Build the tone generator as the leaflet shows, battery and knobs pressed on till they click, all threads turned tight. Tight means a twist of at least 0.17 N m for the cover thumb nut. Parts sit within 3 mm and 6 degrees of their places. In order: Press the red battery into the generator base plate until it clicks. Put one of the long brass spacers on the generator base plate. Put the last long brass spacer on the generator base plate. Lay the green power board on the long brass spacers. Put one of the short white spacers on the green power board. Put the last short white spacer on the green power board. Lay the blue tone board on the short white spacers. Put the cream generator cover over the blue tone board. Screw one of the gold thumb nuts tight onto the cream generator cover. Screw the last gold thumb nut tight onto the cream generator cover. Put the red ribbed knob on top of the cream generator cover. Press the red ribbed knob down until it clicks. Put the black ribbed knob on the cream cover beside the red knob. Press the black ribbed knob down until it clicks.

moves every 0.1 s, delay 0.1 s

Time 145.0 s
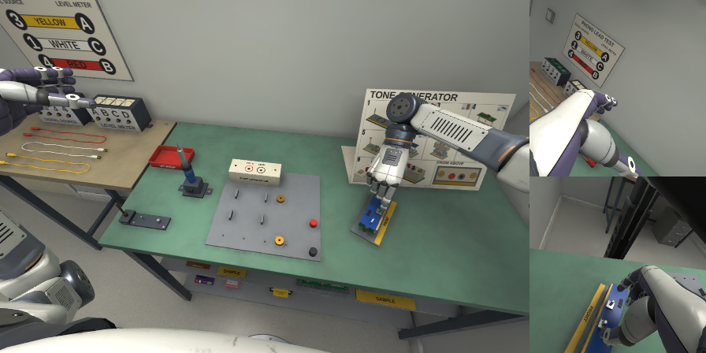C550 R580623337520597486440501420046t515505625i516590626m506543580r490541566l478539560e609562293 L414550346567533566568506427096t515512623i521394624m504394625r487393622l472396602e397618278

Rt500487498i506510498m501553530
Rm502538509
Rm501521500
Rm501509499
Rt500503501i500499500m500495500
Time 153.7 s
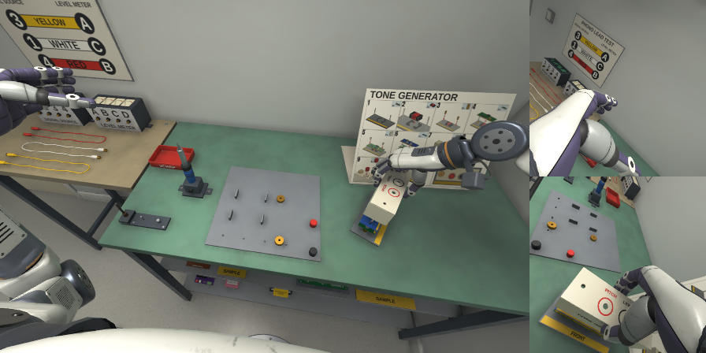C550 R579614339500600500420500560053t516511625i524578626m506578625r490542556l478541551e634557253 L414550346567533566568506427096t515512623i521394624m504394625r487393622l472396602e397618278

R500500500
hold
hold
R499500500
R498501501
R498503501
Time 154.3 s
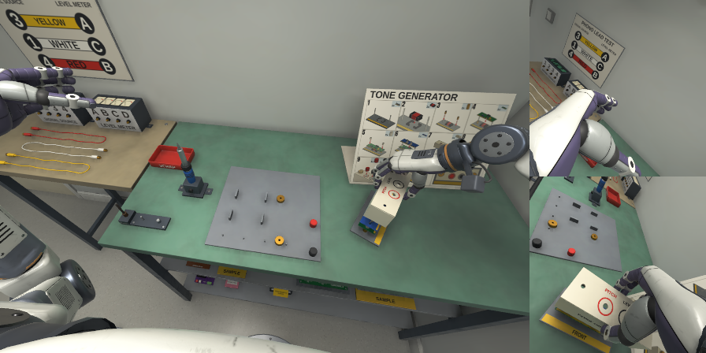C550 R579615338500600500420500560053t516511625i524578626m506578625r490542556l478541551e635557253 L414550346567533566568506427096t515512623i521394624m504394625r487393622l472396602e398618278

R499505501
R499509500
R500514500
R500519500
R500522500
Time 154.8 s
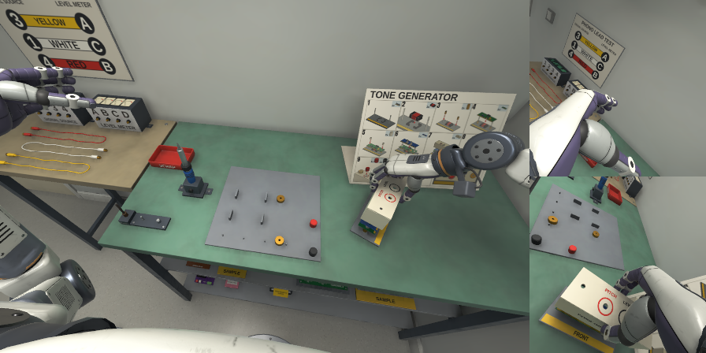C550 R579620339500600500420500560053t516511625i524578626m506578625r490542556l478541551e634558254 L414550346567533566568506427096t515512623i521394624m504394625r487393622l472396602e398618278

R499521500
R500518499
R500513499
R500510499
R500508500
